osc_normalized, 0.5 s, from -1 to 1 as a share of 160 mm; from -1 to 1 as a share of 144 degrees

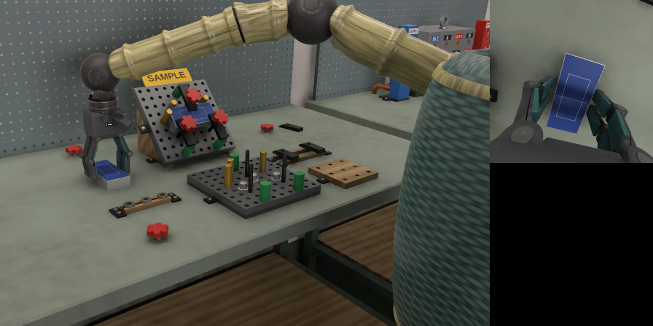R 816 333 30, 1 -1 -100, 1 100 -1, 70. Base. Camera -259 804 489, 71 -60 -36, -63 -77 3

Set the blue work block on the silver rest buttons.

[0.001, 0.003, 0.001, 0.000, 0.000, 0.002, 0.51, 0.000, 0.000, 0.000]
